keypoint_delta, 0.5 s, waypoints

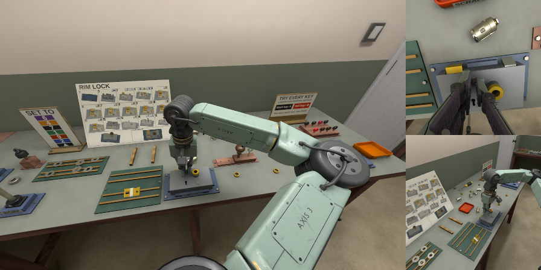R -62 435 348, 0 100 0, 100 0 3, 7. Base. Camera 490, 0 61 79, 100 0 0

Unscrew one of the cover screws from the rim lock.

R500500501496501497507501505 B500500500
